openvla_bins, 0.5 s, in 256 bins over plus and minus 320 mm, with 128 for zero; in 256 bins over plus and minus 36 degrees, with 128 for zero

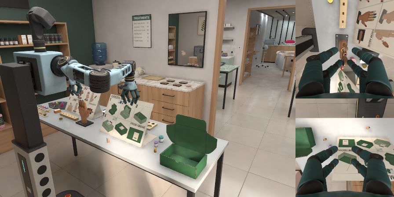R -107 21 1264, 1 95 30, -81 -17 56, 31, tips 19 -24 131, 19 24 131, -19 24 131, -19 -24 131. L -578 -43 1656, 9 91 41, 54 -39 75, 32, tips 19 24 131, 19 -24 131, -19 -12 133, -19 14 134. Base. Camera 1515, -1 -95 -30

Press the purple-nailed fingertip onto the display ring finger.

128 128 128 128 128 128 72 128 128 128 128 128 128 128 128 128 128 128 128 131 131 129 129 130 128 73 128 128 128 128 128 128 128 128 128 128 128 128 128 128 128
